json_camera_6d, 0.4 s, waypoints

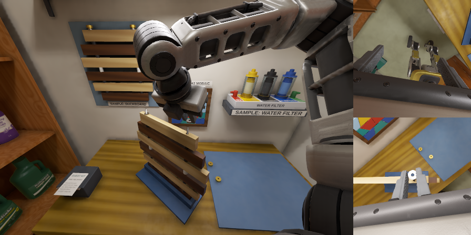R 36 0 350, 30 45 84, 86 24 -44, 17. L -340 99 98, 0 88 48, 85 -25 47, 110. Base. Head -32 29. Camera 580, 0 -88 -48
{"right": {"position": [0.036, 0.000, 0.350], "rotation": [0.404, -0.860, 0.311, 0.863, 0.245, -0.443], "gripper": 0.017}, "left": {"position": [-0.340, 0.099, 0.098], "rotation": [-0.532, -0.405, 0.744, 0.847, -0.254, 0.467], "gripper": 0.110}, "base": [0.000, 0.000, 0.000], "head": [-0.559, 0.500]}

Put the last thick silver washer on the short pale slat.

{"right": {"position": [0.033, 0.005, 0.351], "rotation": [0.407, -0.856, 0.319, 0.863, 0.246, -0.442], "gripper": 0.000}, "left": {"position": [-0.339, 0.099, 0.098], "rotation": [-0.532, -0.405, 0.744, 0.847, -0.254, 0.467], "gripper": 0.110}, "base": [0.000, 0.000, 0.000], "head": [-0.560, 0.501]}
